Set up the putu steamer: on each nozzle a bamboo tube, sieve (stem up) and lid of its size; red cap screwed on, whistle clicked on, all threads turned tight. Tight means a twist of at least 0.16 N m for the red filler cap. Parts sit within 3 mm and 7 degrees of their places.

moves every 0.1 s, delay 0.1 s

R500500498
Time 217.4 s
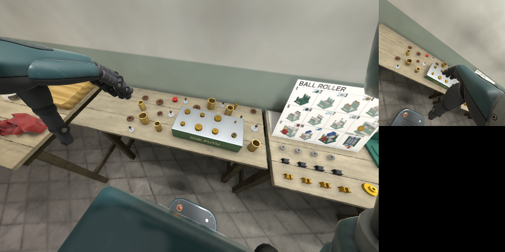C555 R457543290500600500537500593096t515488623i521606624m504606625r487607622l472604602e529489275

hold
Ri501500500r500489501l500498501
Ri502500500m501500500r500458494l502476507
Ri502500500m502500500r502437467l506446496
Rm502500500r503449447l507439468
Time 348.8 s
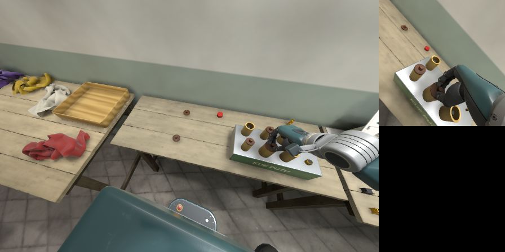C555 R584614306500600503495497600019t515530624i524562625m506564625r491542558l478541553e622558207

Rt500498500r500497504l501498504
R498497500r500498503l501499505
R496487500r500499503
R490477502500499500500t500499500m501501500
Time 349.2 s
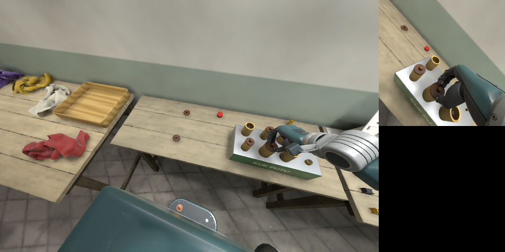C555 R584614307499600503495497600024t515528624i524566625m506566625r491539563l479539558e621558207

R473480507500498500500r500500502l500500501
R455491512500497500500l500500501e503504536
R446502515499496500500r499501501
R445507515499496499500r499501501
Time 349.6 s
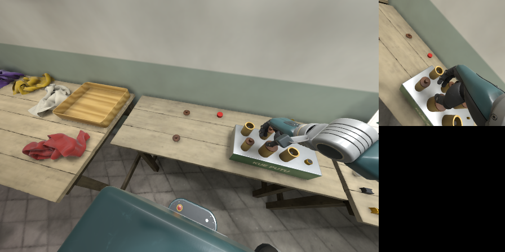C555 R572608310499600503492497600025t515527624i524566625m507567625r491539565l479539559e622559216

R445511514500496500500
R445513514500496500500
R446515514500496500500e485516554
R447516514500495500500
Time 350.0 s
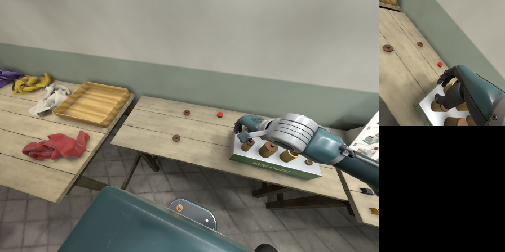C555 R550612317499600502486498599025t515527624i524566625m507567625r490540565l479539560e620565238

R447516514500495500500
R447518514500495500500
R447518514500496499500
R448519514500496499500
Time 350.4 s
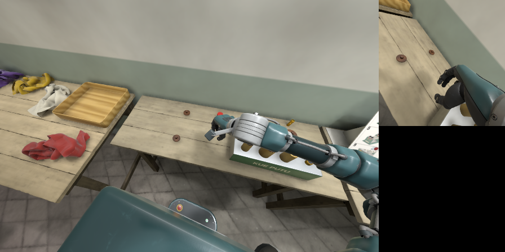C555 R529620323499600501480499598025t515527624i524566625m507567625r490540566l479539560e610573260

R448520514500496500500e464517538
R449522513500495500500e463515534
R449522513500495500500e461516530
R450523513500496500500e459517526
